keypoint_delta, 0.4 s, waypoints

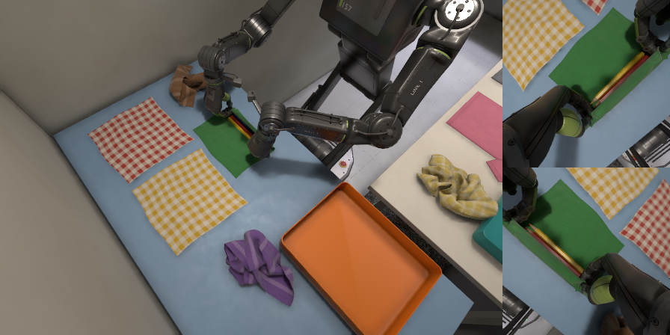R -38 793 660, 45 80 38, -49 59 -65, 0, tips 16 45 121, 23 58 124, 6 55 124, -10 43 56, -22 42 51. L 96 793 507, 46 79 39, 70 -60 38, 0, tips 16 -45 121, 23 -57 124, 7 -55 124, -10 -43 56, -22 -42 51. Base. Camera 830, 5 88 46, 100 -5 0

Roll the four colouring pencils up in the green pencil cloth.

R492505493507492505508493506t500506497i499494498m500497499r500500500l501499500 L492505492508489508503496505t501493497i499506498m500504498r500500500l500500500 B500500500
